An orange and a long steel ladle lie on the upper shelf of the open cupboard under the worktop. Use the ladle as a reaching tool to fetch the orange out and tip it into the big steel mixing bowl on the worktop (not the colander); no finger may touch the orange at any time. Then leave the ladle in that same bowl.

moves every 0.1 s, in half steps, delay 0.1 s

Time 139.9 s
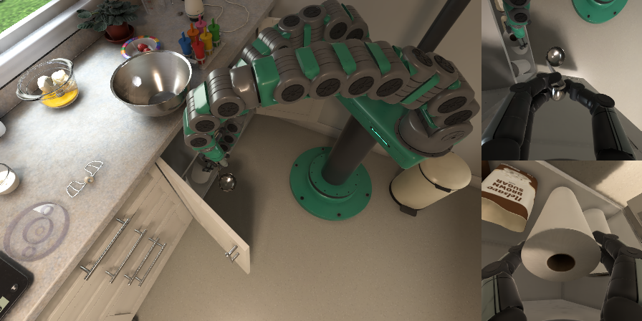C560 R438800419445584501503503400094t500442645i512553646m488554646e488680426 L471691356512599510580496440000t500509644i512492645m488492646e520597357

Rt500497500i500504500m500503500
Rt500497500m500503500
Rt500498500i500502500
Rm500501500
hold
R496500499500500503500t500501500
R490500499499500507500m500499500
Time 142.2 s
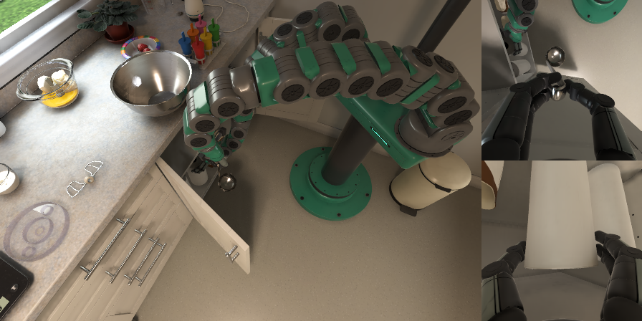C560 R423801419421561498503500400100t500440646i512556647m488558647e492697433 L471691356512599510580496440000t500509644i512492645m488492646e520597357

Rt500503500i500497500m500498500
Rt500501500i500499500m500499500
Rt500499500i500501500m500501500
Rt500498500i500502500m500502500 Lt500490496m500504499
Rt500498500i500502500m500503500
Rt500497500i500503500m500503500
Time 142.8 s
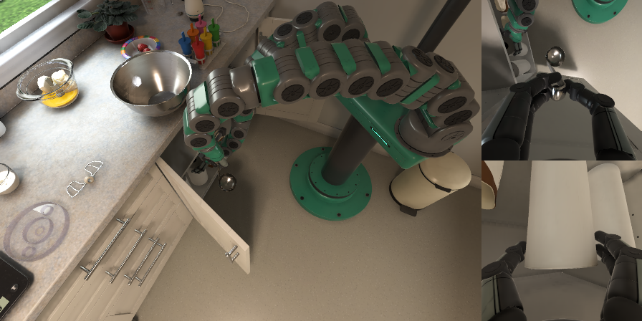C560 R423801419421561498503500400103t500438645i512557646m488560647e492697433 L471691356512599510580496440000t500509644i512492645m488491646e520597357

Rt500495500i500508500m500506500
Rt500494500i500511500m500508500
Rt500494500
Ri500505500
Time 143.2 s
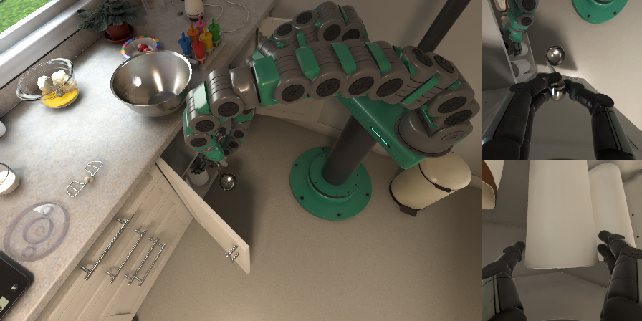C560 R423801419421561498503500400116t500433645i512566646m488567647e492697433 L471691356512599510580496440000t500509644i512492645m488491646e520597357

hold
hold
hold
hold
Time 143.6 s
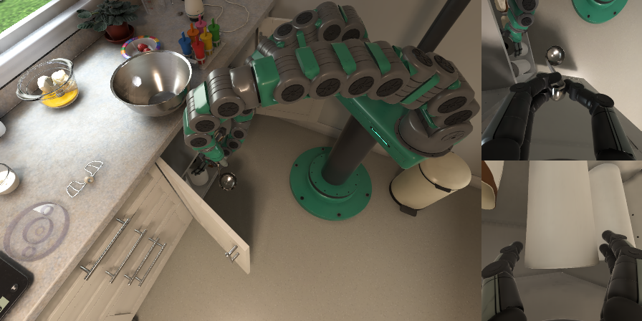C560 R423801419421561498503500400122t500430645i512569646m488569647e492697433 L471691356512599510580496440000t500509644i512492645m488491646e520597357

R506500500
R524498500499500499500
R547498502500500497500
R570496503500500497500
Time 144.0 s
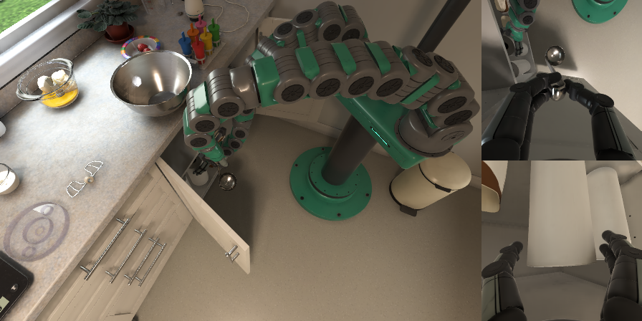C560 R426800419421561497503500400122t500430645i512569646m488569647e492697432 L471691356512599510580496440000t500509644i512492645m488491646e520597357

R585496501500500494500t500504500i500497500m500498500
R588488501495502493500t500510500i500491500m500492500
R585478492488506492500t500513500i500488500m500489500
R568456480471512490500t500510500i500488500m500489500
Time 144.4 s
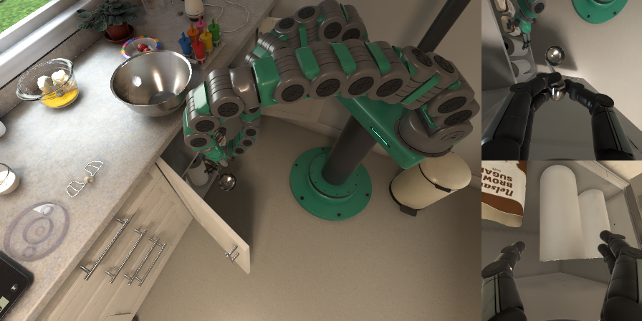C560 R443799419424564496503497400110t500436645i512563647m488564647e498692429 L471691356512599510580496440000t500509644i512492645m488491646e520597356

R552438471455516487500t500507500i500488500m500489499e533424500
R535426470447518485500t500504500i500488500m500489500e534414504
R535430472445520483500t500504500i500488500m500489500e537420485
R534428471447520482500t500506500i500488500m500488500e541426466
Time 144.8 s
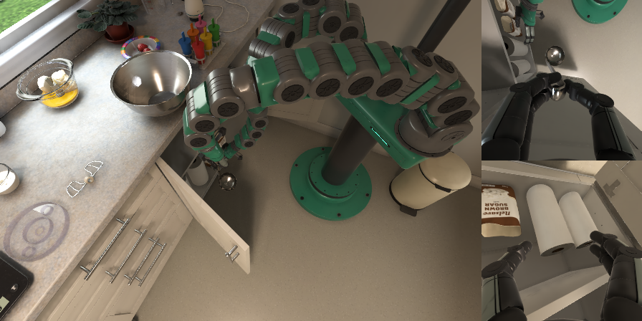C560 R454786413429568483491467406088t500445646i512549646m488551647e505677427 L471691355513599511580496440000t500509644i512492645m488491646e520597356

R534430471449520482500t500508500i500488500m500488500e543436455
R531428471449522482500t500509500i500488500m500488500e535444448 L500500500
R532430470448522480500t500509500i500488500m500488500e525450448
R535428467446524479500t500509500i500488500m500488500e523454456
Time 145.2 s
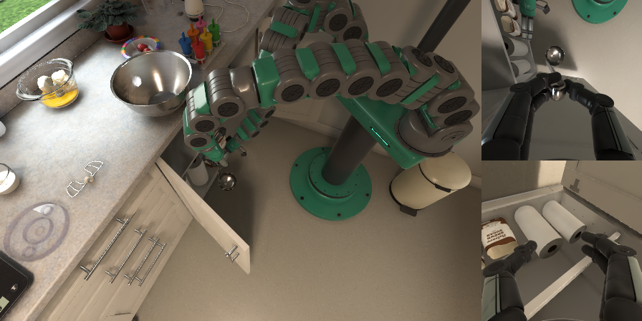C560 R461771408434568468472438426066t500453646i512536647m488537647e513664419 L471691355513599511580496440000t500509644i512492645m488491646e520597357

R534426468446524479500t500509500i500489500m500488500e521458465
R532426467446522479500t500511500i500495500m500495500
R532426464446522479500t500512500i500495500m500495500
R531424466446522479500t500512500m500496500
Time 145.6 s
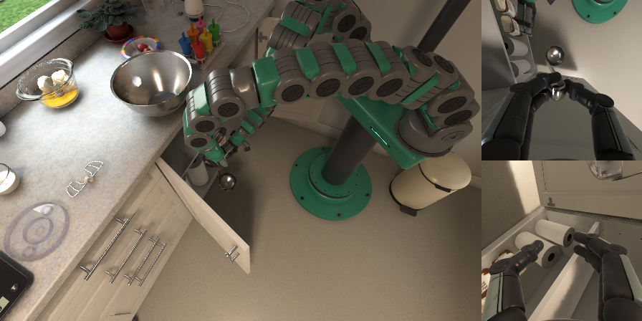C560 R468756402438563454452422459044t500465646i512525647m488526647e516654412 L471691355512599511580496440000t500509644i512492645m488491646e520597356

R530426463445522478500t500501500i500498500m500497500
R528428463445520478500t500503499i500495499m500494499
R523426459445518478500t500503500i500499500m500499500
R520426456443518476500t500504499i500499499m500498499
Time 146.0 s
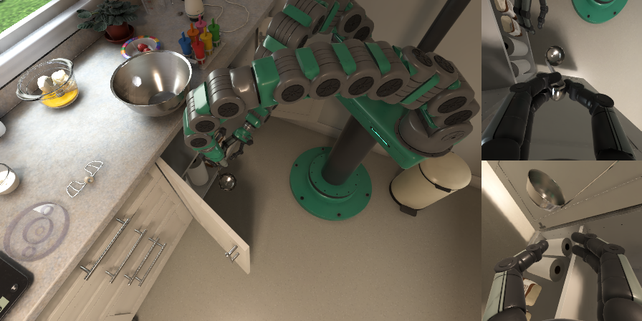C560 R474741394439553441436423497033t500471645i512521646m488522646e514646413 L471691355512599511580496440000t500509644i512492645m488491646e520597356

R517428454443516476500t500507499i500497499m500496499
R513434450443516476500t500502500i500502500m500501500
R508434449442516478500t500502500i500499500m500499500
R504436445442516481500t500500501i500503501m500503501
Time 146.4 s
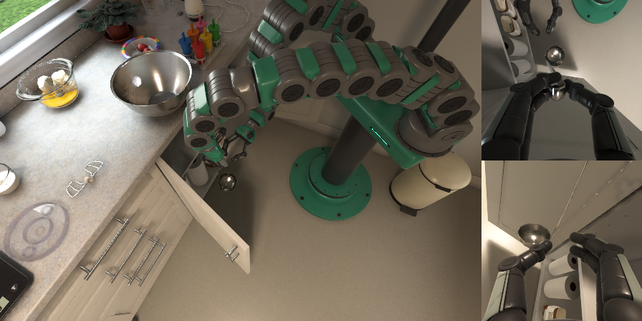C560 R478726384438539432426441533027t500477645i512520646m488520646e511639418 L471691355512599510580496440000t500509644i512492645m488491646e520597356

R497436444441514482500
R494446447448512486500
R492456455458510490500e483516519
R494472471473506495500e486514519
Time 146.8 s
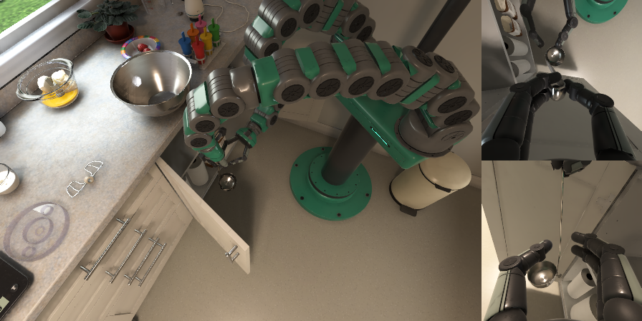C560 R477714373434520427426467558029t500477646i512522646m488522647e508639422 L471691355512599510580496440000t500509644i512492645m488491646e520597356

R497490489
hold
hold
R488500487497496500500t500501500i500499500m500499500e485502514
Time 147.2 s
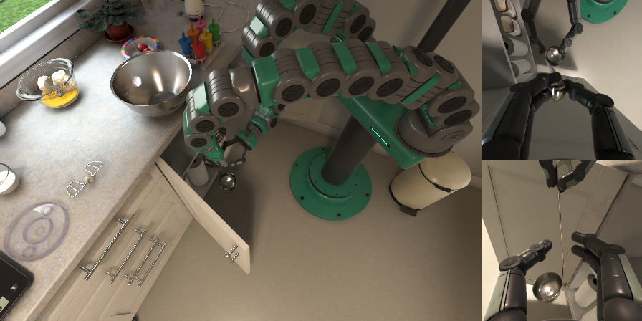C560 R477711371433515427426473562029t500477646i512523646m488522647e506641424 L471691355512599510580496440000t500509644i512492645m488491646e520597356

R477500474497492500500t500505500i500495500m500495500e476502521
R473500470497492500500e477502514
R476498473497494500500i500495500m500495500
R480500477t500503499i500498499m500498499
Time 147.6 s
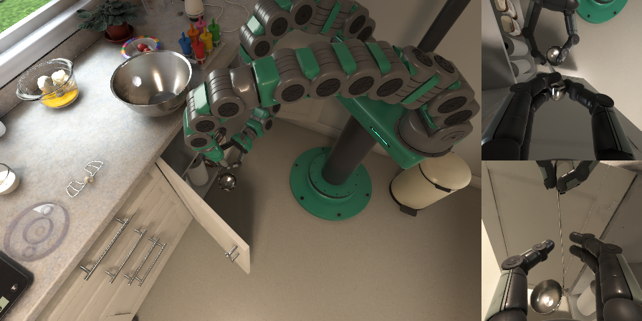C560 R472712366436513424424474559021t500481646i512519646m488518647e503641426 L471691355512599510580496440000t500509644i512492645m488491646e520597356

R485500481t500507498i500495499m500495499
R491500489t500501500i500499500m500499500
hold
Rt500497501
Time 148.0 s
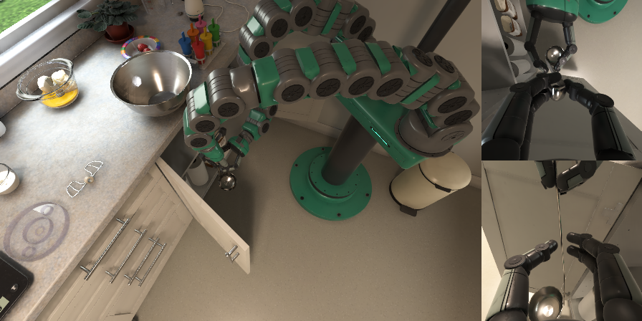C560 R470712363437513423423474558015t500484645i512516646m488515646e502641425 L471691355512599510580496440000t500509644i512492645m488491646e520597356

Rt500502500i500499500m500498500
Rt500504500i500496500m500495500
hold
Rt500504500i500496500m500495500
Rt500504500i500496500m500495500
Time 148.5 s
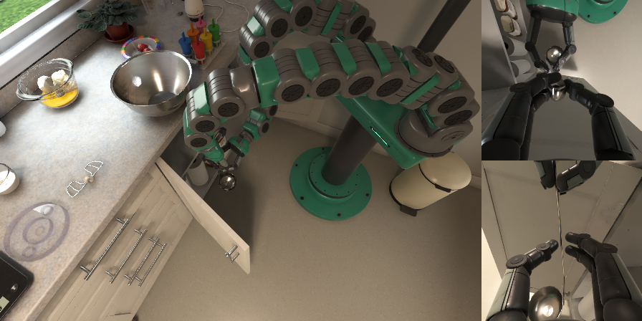C560 R470712363437513423423474559008t500487645i512513646m488511646e502641425 L471691355512599510580496440000t500509644i512492645m488491646e520597356

Rt500504500i500496500m500495500
Rt500504500i500496500m500495500
Rt500499500i500496500m500499500 Lt500490495i500506498m500505498
Rt500499500i500496500m500500499
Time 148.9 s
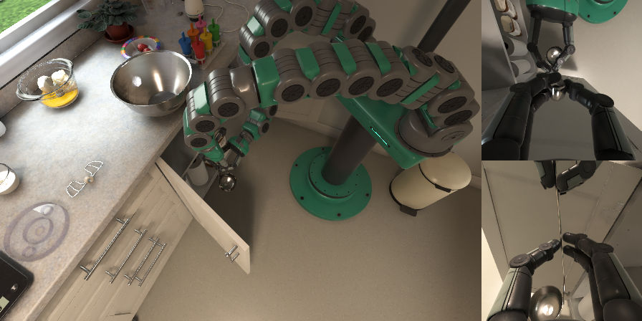C560 R470712363437513423423474559002t500490646i512509646m488508647e502641425 L471691355512599510580496440000t500509644i512491645m488491646e520597356

Ri500495500
Rt500510496i500496498m500492497
Rt500518492i500490495m500486495
Rt500524487i500486492m500482492
Rt500522488i500485492
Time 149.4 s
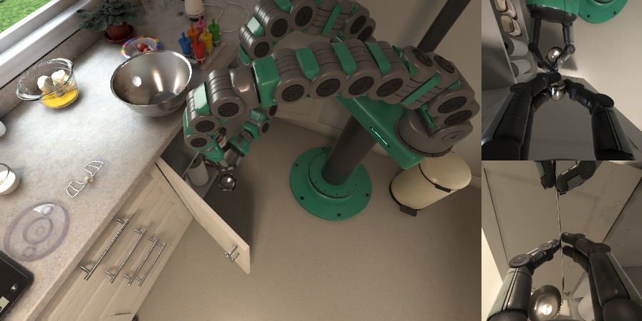C560 R470712363437513423423474559000t500490645i512507646m488507646e502641425 L471691355512599510580496440000t500508644i512491646m488491646e520597356

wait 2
Lt500495498i500504499m500503500
Lt500499500i500501500m500501500
Lt500501500i500499500m500499500
Lt500502500i500498500m500498500
Lt500502499i500498499m500498499
Lt500503500i500497500m500497500
Lt500509500i500490500m500490500
Lt500510501i500488500m500488500
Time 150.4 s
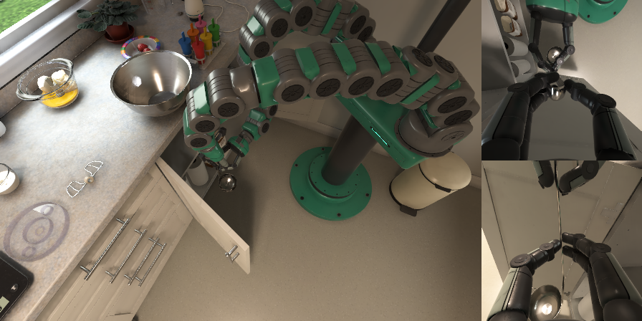C560 R470712363437513423423474559000t500491645i512506646m488506646e502641425 L471691355512599511580496440006t500511644i512488646m488488646e520597356

Li500488500
Li500495500m500496500
Lt500502500i500500501
Lm500501500
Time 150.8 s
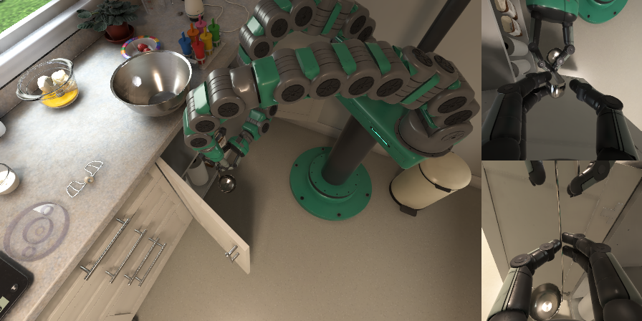C560 R470712363437513423423474559000t500491645i512506646m488506646e502641425 L471691355512599511580496440027t500521645i512476646m488477646e520597356

L499500501t500508500i500496500m500495500
L497500503t500513500i500489500m500489500
Rt500520489m500482491 L496500504t500514500i500487499m500487500
L493500505i500490500
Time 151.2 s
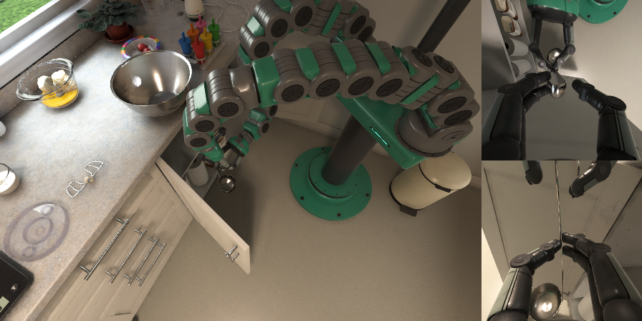C560 R470712363437513423423474559000t500491645i512506646m488506646e502641425 L471691356512599511580496440036t500527645i512474647m488474646e520597357

L493502505
L493502505
L496500504
L496498504
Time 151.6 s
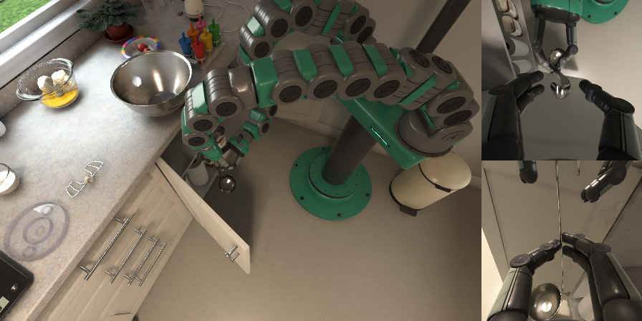C560 R470712363437513423423474559000t500491645i512506646m488506646e502641425 L470691357513599511580496440054t500536645i512465647m488465646e519598357

L491488498
L484468485
L485450468
L496440453500496500500
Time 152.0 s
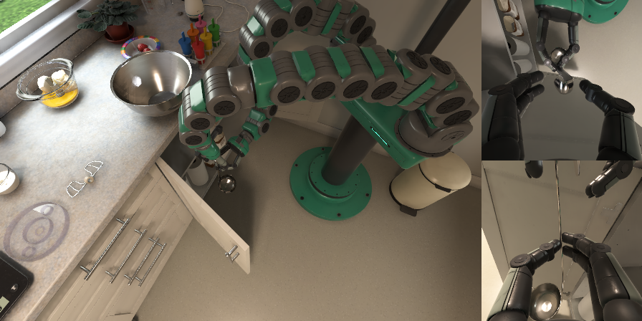C560 R470712363437513423423474559000t500491645i512506646m488506646e502641425 L468688356513599511580496440055t500536645i512464647m488465646e518599357

R498500506504502501500 L519448445500492500500e521464473
R494500513510506504500 L549472445500490500500e541446469
R491502519514508505500 L572496449500488500500e555440463
R489504525522512506500 L592506445499486499500
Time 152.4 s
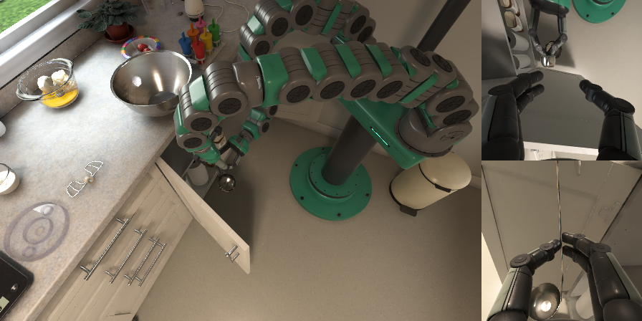C560 R469712364436515425424472559000t500491645i512506646m488506646e502640425 L471679346511599511582497443055t500536645i512464647m488465646e522592351

R488508535527516508500 L601506440500484500500
R488508540535520509500 L611508433501482499500
R489508546538522512500 L616516429501482499500
R490506547538522512500 L619524429500480497500
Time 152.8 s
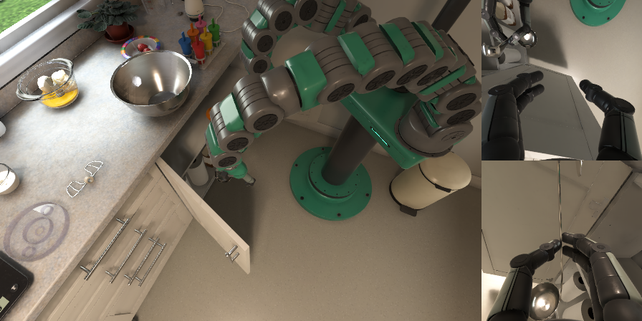C560 R466713371427524435433456560000t500491645i512507646m488506646e505636423 L491681334509599512588498453055t500536645i512464647m488465646e538579339

R490504550539522510500 L619532432500480497500
R490502553540522512500 L617540435500478497500
R495502557539522513500 L615546437501478499500
R498500560539522513500 L614548438501478499500
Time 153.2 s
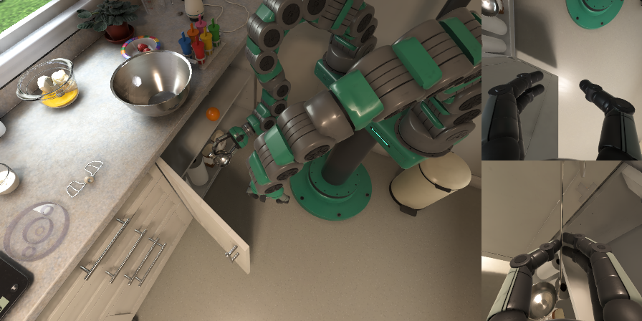C560 R464715383416532457447433553000t500491645i512507646m488505646e510630418 L519688318507599513595497468055t500536645i512464647m488465646e559575320

R501498562540522512500 L613550440501478499500
R505498566540522512500 L613550440500478497500
R510496570539522510500 L614550438500478497500
R512498577540522509500e525500469 L614550438500478500500
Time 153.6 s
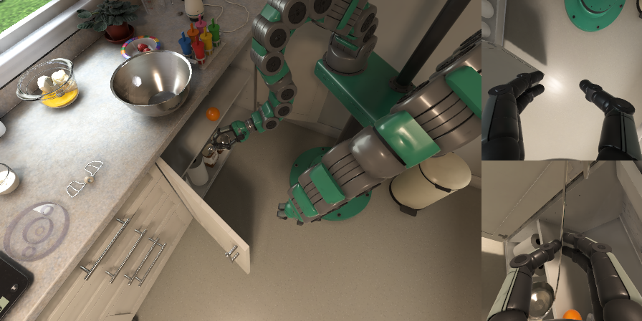C560 R464715395409534476459418541000t500491645i512507646m488505646e514630415 L539697308506599515598497481055t500536645i512464647m488465646e570578309

R513498581542522507500e534500450 L614550441500478500500
R512500586541520505500e535504440 L602546446499480499500
R509504589543520503500e533512441 L582536456500484497500
R501514595543516500500e519526458 L554524473500490500500
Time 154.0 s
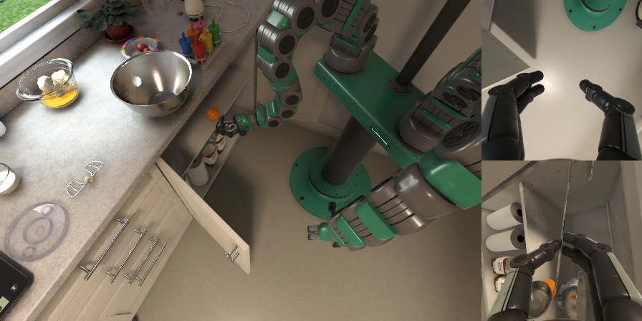C560 R466714412406533498468408522000t500491645i512508646m488504646e519630407 L562708295503599516600497497055t500536645i512464647m488465646e586583295

R496526598540512498500e498538487 L525510487
R488534591531508495500t500520490i500483492e481542512 L505502497499498499500
R484532572
R487524545507502498500
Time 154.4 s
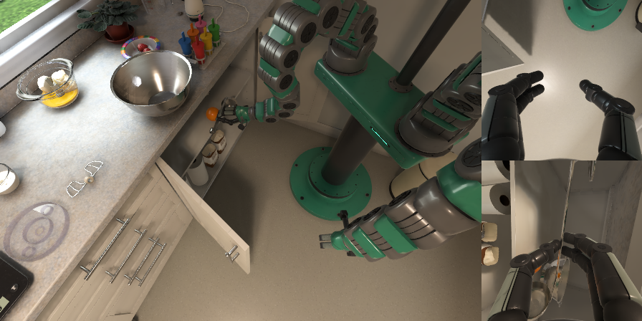C560 R465719432406532514468405500000t500491645i512508646m488504646e520637404 L569711292503599516600497502055t500536645i512464647m488465646e592585291

R494512519
hold
hold
R488506511504496496500 L500500500
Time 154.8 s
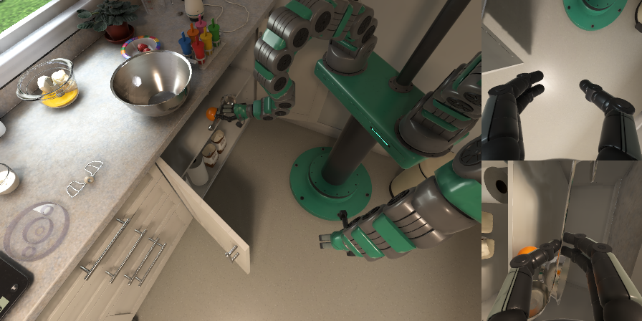C560 R464722437407532515467406497000t500491645i512508646m488504646e517641408 L569711292503599516600497502055t500536645i512464647m488465646e591585291

R471512520507492493500
R459518528508488491500
R453524528509484490500
R453532528509482490500
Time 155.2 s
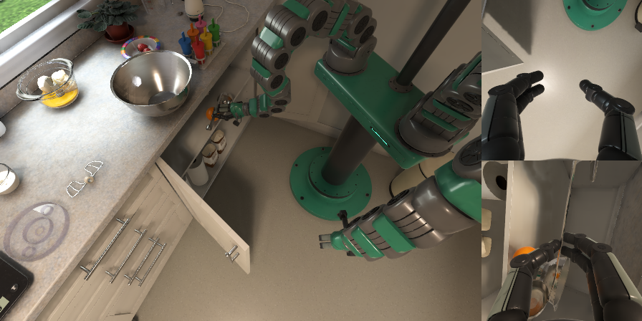C560 R459724440407535512464407493000t500491645i512508646m488504646e513641411 L569711292503599516600497502055t500536645i512464647m488465646e591585291

R457534521511482491500i500482491m500486492
R471536509511484491500
R483536498511486491500
R491536492509488492500
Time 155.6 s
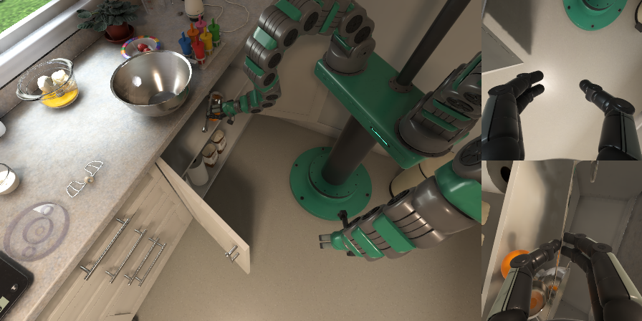C560 R450732445409541503459411482000t500491645i512508646m488504646e508645419 L569711292503599516600497502055t500536645i512464647m488465646e591585291

R494536489508488494500
R496536486507490495500
R499536486508490497500
R501532487507492495500
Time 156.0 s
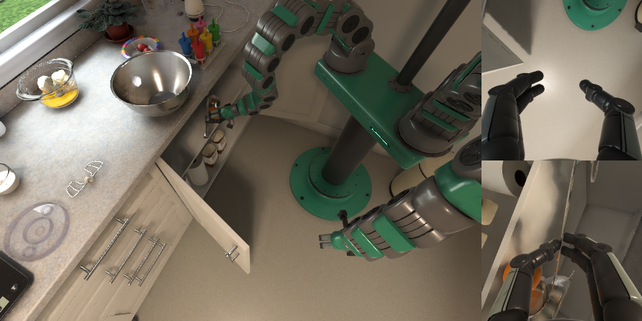C560 R448739442410545499457414473000t500491645i512508646m488504646e507650420 L569711292503599516600497502055t500536645i512464647m488465646e591585291

R501524490505494497500
hold
hold
hold
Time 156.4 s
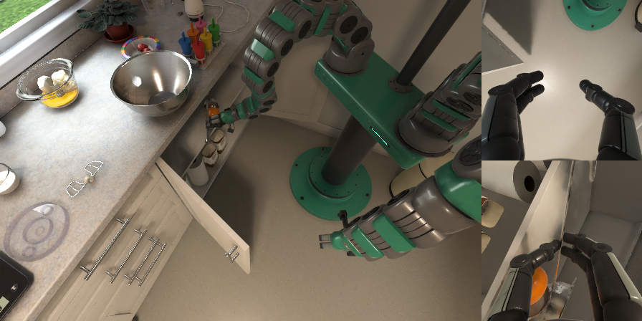C560 R449745440411546496457415469000t500491645i512508646m488504646e507654419 L569711292503599516600497502055t500536645i512464647m488465646e591585291

R500500500
hold
R500500492501498499500
R499498483
R500498479
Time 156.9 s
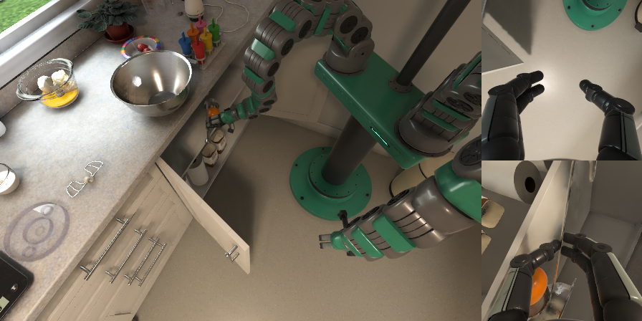C560 R448745439412547496457416468000t500491645i512508646m488504646e507653418 L569711292503599516600497502055t500536645i512464647m488465646e591585291

R500498479
R502498480
R502498480
R502500480
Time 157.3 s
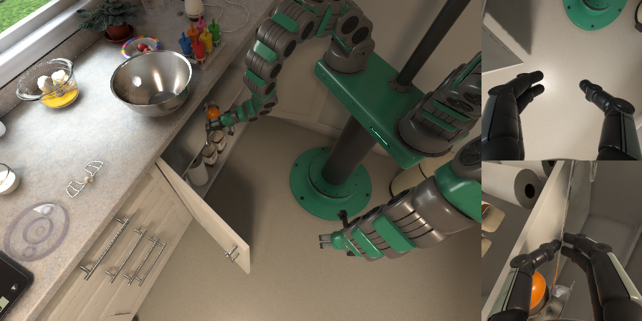C560 R449744435412547496457416468000t500491645i512508646m488504646e509652415 L569711292503599516600497502055t500536645i512464647m488465646e591585291

R500502479500502500500
R493504478500508500500
R487508478499514499500
R486512474498516496500
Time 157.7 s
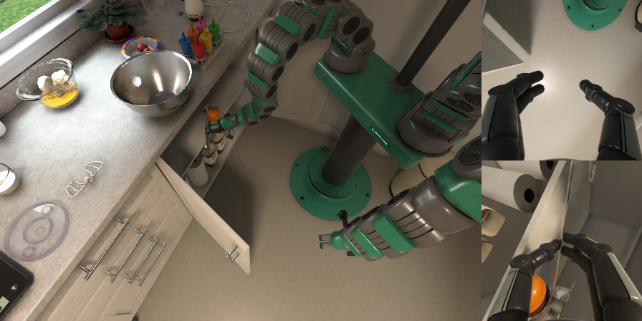C560 R448745431412547499456415470000t500491645i512508646m488504646e509653412 L569711292503599516600497502055t500536645i512464647m488465646e591585291

R486512474498518496500
R484512475500518497500
R484512475498518496500
R481510483498522496500
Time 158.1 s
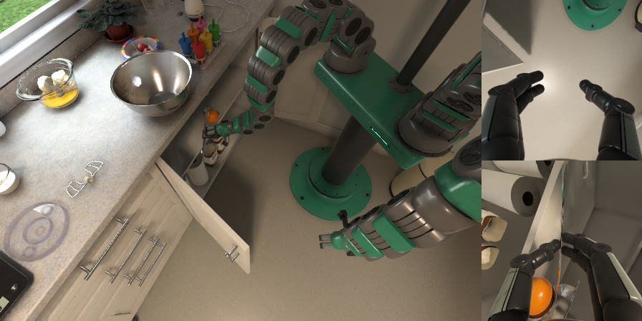C560 R444748426413549509451416477000t500491645i512507646m488505646e509652405 L569711292503599516600497502055t500536645i512464647m488465646e591585291

R478510489497526497500
R470508495499530499500
R465506501497532500500t500521489i500485493
R463506502497534500500
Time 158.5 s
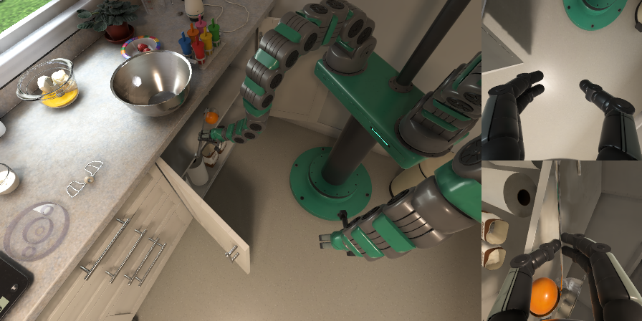C560 R438750424418550528446416490000t500491645i512506646m488505646e505653400 L569711292503599516600497502055t500536645i512464647m488465646e591585291

R465506503497534500500
R468502503497530500500
R472502504497526500500
R485502502i500487493m500482491
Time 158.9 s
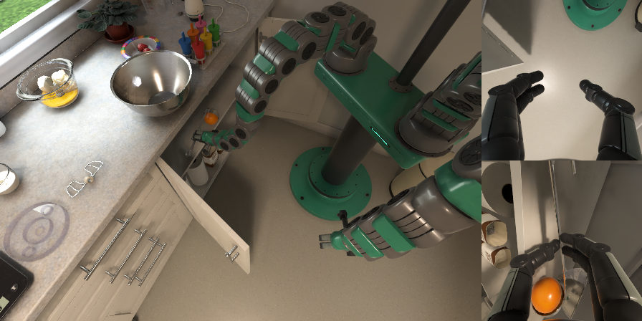C560 R432751426425550543445416502000t500491645i512505645m488506646e501654397 L569711292503599516600497502055t500536645i512464647m488465646e591585291

R494500500500506500500
hold
hold
hold
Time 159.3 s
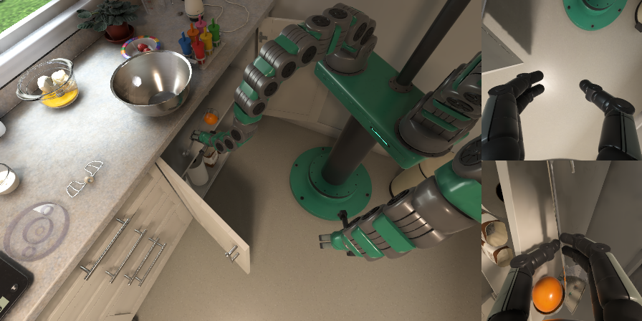C560 R431751426427551547445417505000t500491645i512505645m488506646e500655396 L569711292503599516600497502055t500536645i512464647m488465646e591585291

R505500494503496505500
R509500490508492509500
R513498488512490511500
R512496489515490510500
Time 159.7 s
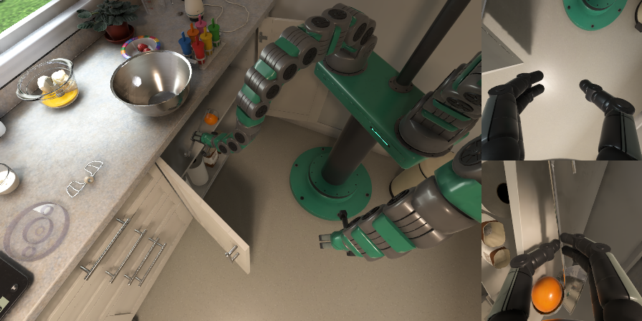C560 R432751425424546545448414500000t500491645i512505645m488506646e502657395 L569711292503599516600497502055t500536645i512464647m488465646e591585291

R511498488515492510500
R509500490515494510500
R507500495510496506500
hold
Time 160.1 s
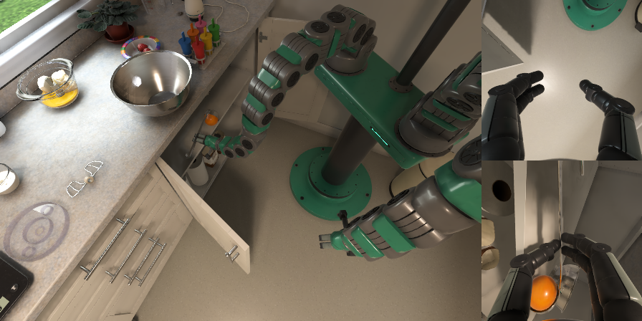C560 R434750423418536545454412488000t500491645i512506646m488505646e506663391 L569711292503599516600497502055t500536645i512464647m488465646e591585291

hold
R500500500
R500500500501502501500
R500498503506506505500
R500496508509508508500
